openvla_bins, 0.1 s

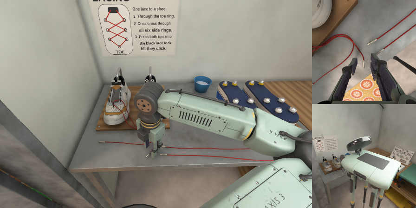R -18 168 537, 0 75 66, 75 44 -49, 36. Base. Head -17 41. Camera 516, 0 -75 -66

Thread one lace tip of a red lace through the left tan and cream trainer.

128 129 130 128 129 129 38 128 128 128 128 128
